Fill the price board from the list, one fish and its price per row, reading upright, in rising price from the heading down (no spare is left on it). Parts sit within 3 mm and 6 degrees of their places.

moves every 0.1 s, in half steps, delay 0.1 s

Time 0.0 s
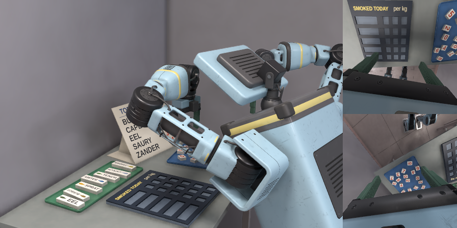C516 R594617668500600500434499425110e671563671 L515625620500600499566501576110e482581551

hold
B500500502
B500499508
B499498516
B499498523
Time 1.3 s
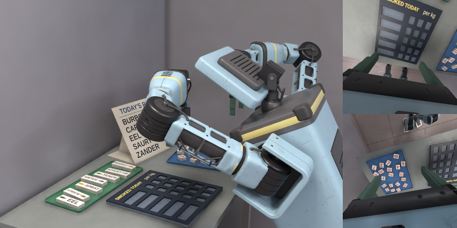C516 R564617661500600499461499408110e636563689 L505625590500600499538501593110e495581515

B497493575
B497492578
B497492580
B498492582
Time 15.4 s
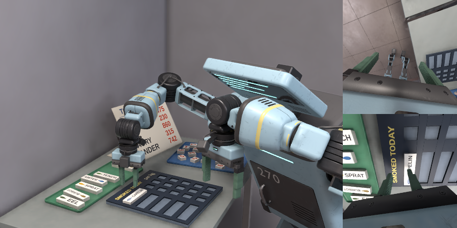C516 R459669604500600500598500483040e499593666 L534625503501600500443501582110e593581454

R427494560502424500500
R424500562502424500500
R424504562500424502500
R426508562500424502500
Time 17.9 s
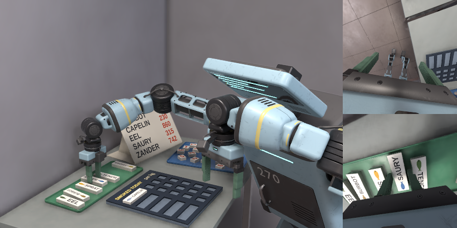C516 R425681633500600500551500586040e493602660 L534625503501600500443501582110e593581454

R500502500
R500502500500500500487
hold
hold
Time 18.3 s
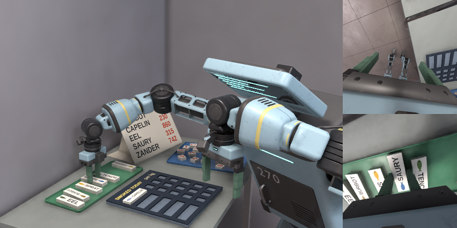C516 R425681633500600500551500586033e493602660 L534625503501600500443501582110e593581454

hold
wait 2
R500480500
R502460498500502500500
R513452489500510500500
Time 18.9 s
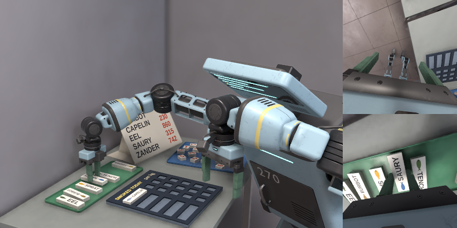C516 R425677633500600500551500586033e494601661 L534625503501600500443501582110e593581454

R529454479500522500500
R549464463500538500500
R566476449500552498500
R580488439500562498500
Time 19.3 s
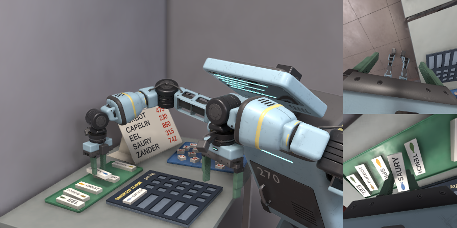C516 R435669625500600500572500569033e498598666 L534625503501600500443501582110e593581454

R586494433500570500500
R588498432500572500500
R588500432498572498500
R589504430498572498500
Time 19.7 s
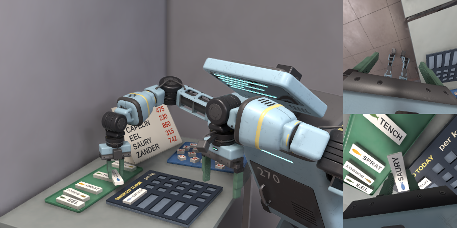C516 R454668610499600500597501524033e501595669 L534625503501600500443501582110e593581454

R589508430498572498500
R586512433498568498500
R580516437500564500500
R567520447500552500500
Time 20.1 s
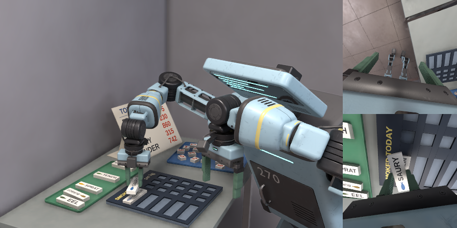C516 R473670595499600501596501473033e499589662 L534625503501600500443501582110e593581454

R551520460498540498500
R533516474498528498500
R518512484500518500500
R507506491
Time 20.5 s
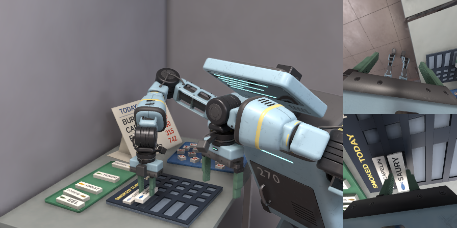C516 R481674589500600500588500452033e496585656 L534625503501600500443501582110e593581454

hold
R500500500
hold
hold
R500508502
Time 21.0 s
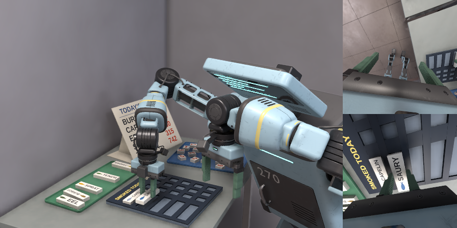C516 R481674589500600500587500452033e496585656 L534625503501600500443501582110e593581454

R500518502
R500520502
R498514500
R498510500
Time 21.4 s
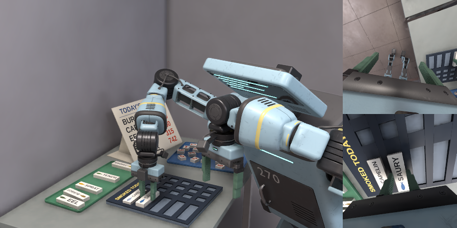C516 R481678589500600500587500452033e495586655 L534625503501600500443501582110e593581454

R500508500
R500506500
hold
hold
R500502500500500500510
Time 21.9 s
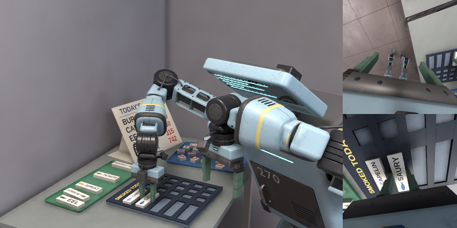C516 R481679589500600500587500452033e495587655 L534625503501600500443501582110e593581454

R500502500500500500507
hold
hold
hold
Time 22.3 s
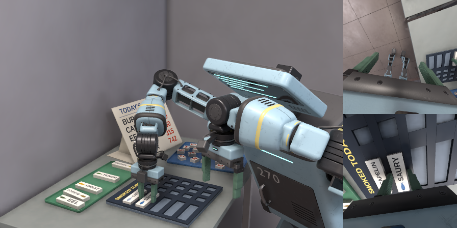C516 R481679589500600500587500452040e495587654 L534625503501600500443501582110e593581454

hold
R500484500
R498468502
R485460504498492500500
R467462508500480498500
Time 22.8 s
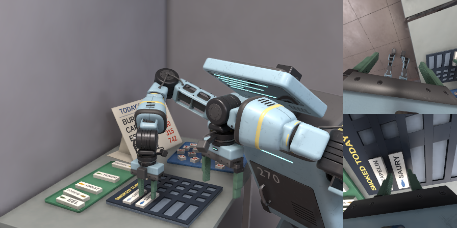C516 R480673589500600500589500454040e497586657 L534625503501600500443501582110e593581454

R440470513500464498500
R416480516500452500500
R399490522500442500500
R388494525500434500500
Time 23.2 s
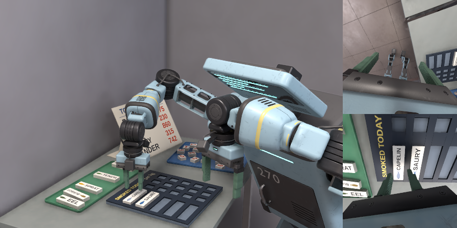C516 R462668593501600500599499486040e496588657 L534625503501600500443501582110e593581454

R384498525500432502500
R384500525500432502500
R384504525500430500500
R385508523500432502500
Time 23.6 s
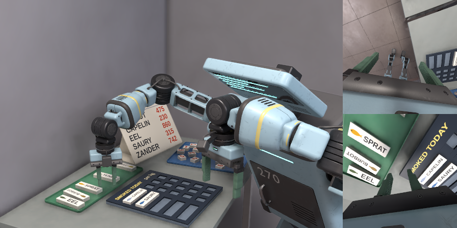C516 R437668599501600500593499536040e491592649 L534625503501600500443501582110e593581454

R393514522500436502500
R405520519500442502500
R424522513500454502500
R443520509502466502500
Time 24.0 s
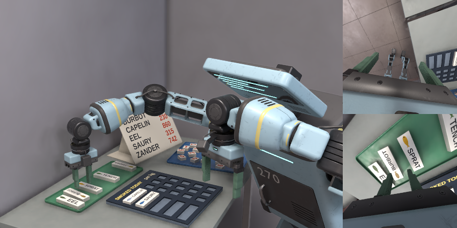C516 R417672604501600500570499571040e484601636 L534625503501600500443501582110e593581454

R463516506502478502500
R481512504500488502500
R492506503
hold
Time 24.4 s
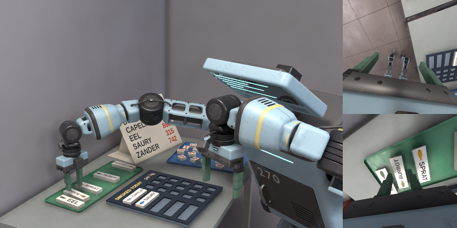C516 R411675605500600500562500578040e482605630 L534625503501600500443501582110e593581454

hold
hold
hold
R498506500
R498514500500498500500
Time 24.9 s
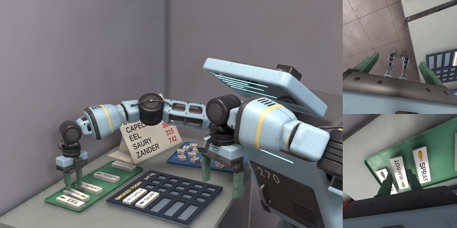C516 R411675605500600500562500578040e482605630 L534625503501600500443501582110e593581454

R498518498
R498518498
R498518500
R500516500
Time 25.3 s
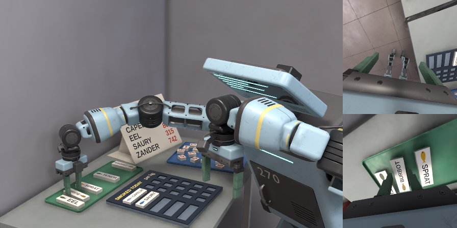C516 R411679605500600500562500579040e482608629 L534625503501600500443501582110e593581454

R500510500
R500506500
hold
hold
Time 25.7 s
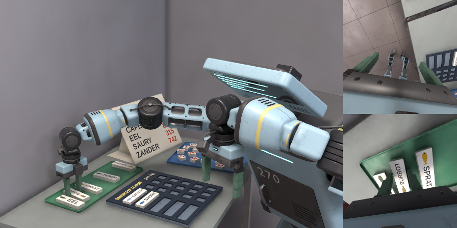C516 R411681605500600500562500579040e482609629 L534625503501600500443501582110e593581454

R500500500500500500487
hold
hold
hold
hold
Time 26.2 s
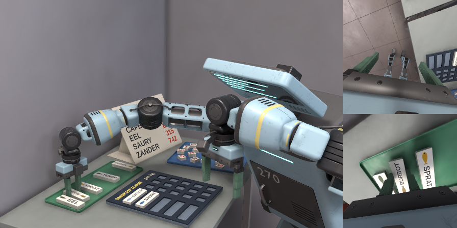C516 R411681605500600500562500579033e482609629 L534625503501600500443501582110e593581454

hold
R500482500
R502462500
R517452496500508500500
R535454494500518500500
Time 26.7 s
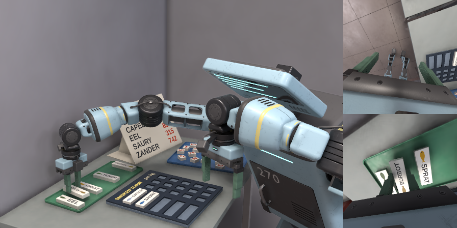C516 R412674605500600500563500577033e483604631 L534625503501600500443501582110e593581454

R560464489500528500500
R580476483500538498500
R597486479500546498500
R607492476500552498500
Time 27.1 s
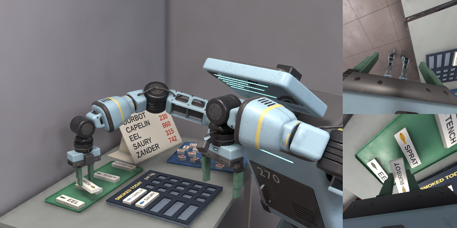C516 R428668601500600500582500557033e488594645 L534625503501600500443501582110e593581454

R614498475500556498500
R618500475500558498500
R620502474500558500500
R620502474500558498500
